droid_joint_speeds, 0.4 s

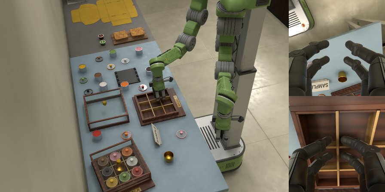R joints -40 6 27 70 135 129 83, 421 92 45, -1 1 -100, -2 100 1, 15, tips 19 -16 147, 18 16 147, -18 15 147, -18 -16 147. L joints 67 -22 79 57 117 151 -60, 235 559 175, 0 0 -100, 34 94 0, 30, tips 18 23 147, 18 -23 147, -18 -23 147, -18 23 147. Torso joints 827. Base. Camera 732 1426 1408, -12 -70 -70, -97 23 -7

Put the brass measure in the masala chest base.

[0.13, -0.34, 0.53, 0.20, -0.53, 0.74, -0.68, 0.88, 0.000, 0.000, 0.000, 0.000, 0.000, 0.000, 0.000, 0.000, 0.000, 0.000, 0.000, 0.000, -0.47, 0.36, -0.32, -0.05, 0.03, -0.03, 0.49, 0.59, 0.000, 0.015, 0.000, 0.000, -0.017, 0.000, 0.000, -0.018, 0.000, 0.000, 0.016, 0.000, 0.005, 0.000, 0.000, 0.000]
